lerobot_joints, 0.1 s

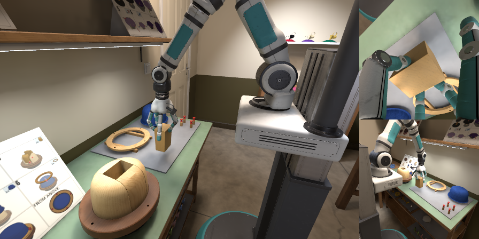R joints -6 24 123 0 32 8, 492 49 968, 1 0 -100, 100 -2 1, 53, tips 0 -36 146, 98 -31 141, 18 29 145, -18 28 146, -96 -31 141. Torso joints 767. Base. Camera 167 740 1349, 30 -86 -40, -94 -34 2
{"j1.pos": -6.4, "j2.pos": 24.1, "j3.pos": 123.2, "j4.pos": 0.2, "j5.pos": 32.1, "j6.pos": 7.7, "grip.pos": 33, "thumb_x.pos": 0.0, "thumb_y.pos": -35.6, "thumb_z.pos": 146.0, "index_x.pos": 97.7, "index_y.pos": -31.5, "index_z.pos": 141.0, "middle_x.pos": 18.0, "middle_y.pos": 28.6, "middle_z.pos": 145.4, "ring_x.pos": -18.2, "ring_y.pos": 28.5, "ring_z.pos": 145.6, "little_x.pos": -96.3, "little_y.pos": -31.5, "little_z.pos": 141.1, "t1.pos": 766.6, "forward.pos": 0.0, "left.pos": 0.0, "turn_left.pos": 0.0}

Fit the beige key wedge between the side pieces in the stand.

{"j1.pos": -11.7, "j2.pos": 19.7, "j3.pos": 122.6, "j4.pos": -0.4, "j5.pos": 36.3, "j6.pos": 12.8, "grip.pos": 24, "thumb_x.pos": 0.0, "thumb_y.pos": -12.8, "thumb_z.pos": 136.1, "index_x.pos": 92.8, "index_y.pos": -30.2, "index_z.pos": 143.6, "middle_x.pos": 13.9, "middle_y.pos": 11.7, "middle_z.pos": 139.4, "ring_x.pos": -12.6, "ring_y.pos": 10.1, "ring_z.pos": 138.6, "little_x.pos": -90.6, "little_y.pos": -29.8, "little_z.pos": 144.4, "t1.pos": 766.6, "forward.pos": -0.1, "left.pos": 0.1, "turn_left.pos": 0.0}
